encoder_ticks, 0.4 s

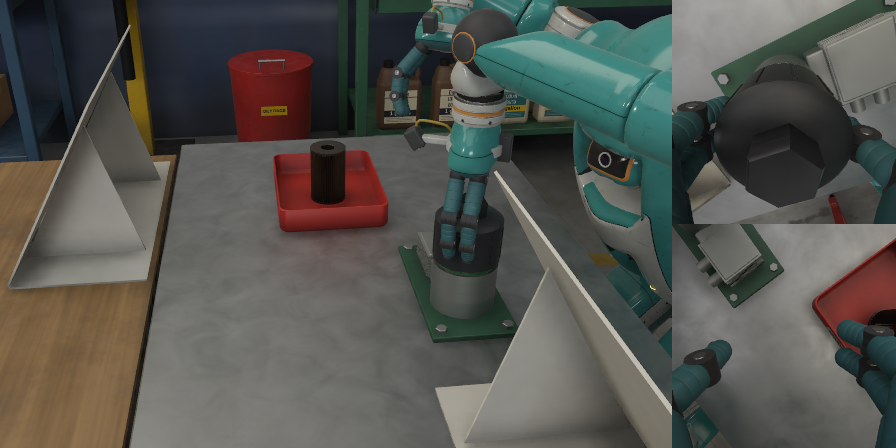R joints 138 71 -67 124 109 -83 131, 421 -67 182, 24 25 -94, 73 -68 0, 78, tips 0 -48 145, 12 47 147, -12 47 147. L joints 129 72 -74 111 -71 96 -59, 471 166 111, 0 0 -100, -61 -80 0, 74, tips 0 47 145, 12 -44 147, -12 -45 147. Torso joints 329. Base. Camera 854 885 556, -25 -84 -48, -96 29 0
3615,2857,1284,3463,3289,1104,3540,78,0,-48,145,12,47,147,-12,47,147,3510,2872,1205,3312,1240,3137,1382,74,0,47,145,12,-44,147,-12,-45,147,329,0,0,2048

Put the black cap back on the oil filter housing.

3613,2856,1283,3463,3287,1106,3541,79,0,-49,145,12,48,147,-12,48,146,3463,2863,1263,3314,1222,3164,799,60,0,12,139,12,-16,142,-12,-16,142,331,0,0,2048
